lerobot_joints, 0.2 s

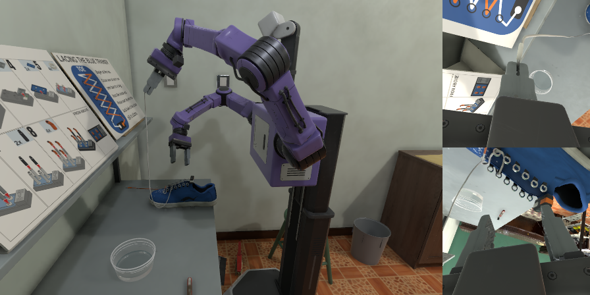R joints 123 60 48 115 -26 -55 96, 451 -129 176, -3 67 -74, -83 -43 -36, 60. L joints 146 23 73 85 -39 -100 13, 532 62 502, 58 0 -82, -79 -25 -56, 2. Torso joints 739. Base. Camera 379 862 567, -11 -94 -31, -99 10 2
{"right_j1.pos": 122.9, "right_j2.pos": 59.8, "right_j3.pos": 48.3, "right_j4.pos": 114.8, "right_j5.pos": -25.5, "right_j6.pos": -54.9, "right_j7.pos": 96.3, "right_grip.pos": 64, "left_j1.pos": 146.2, "left_j2.pos": 22.6, "left_j3.pos": 72.7, "left_j4.pos": 84.8, "left_j5.pos": -38.8, "left_j6.pos": -100.1, "left_j7.pos": 13.2, "left_grip.pos": 2, "t1.pos": 738.9, "forward.pos": 0.0, "left.pos": 0.0, "turn_left.pos": 0.0}

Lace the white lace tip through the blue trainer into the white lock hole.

{"right_j1.pos": 122.3, "right_j2.pos": 60.0, "right_j3.pos": 50.1, "right_j4.pos": 115.2, "right_j5.pos": -31.5, "right_j6.pos": -59.0, "right_j7.pos": 84.1, "right_grip.pos": 64, "left_j1.pos": 140.8, "left_j2.pos": 26.3, "left_j3.pos": 68.7, "left_j4.pos": 88.4, "left_j5.pos": -36.9, "left_j6.pos": -96.7, "left_j7.pos": 17.9, "left_grip.pos": 0, "t1.pos": 738.4, "forward.pos": 0.0, "left.pos": 0.0, "turn_left.pos": 0.0}
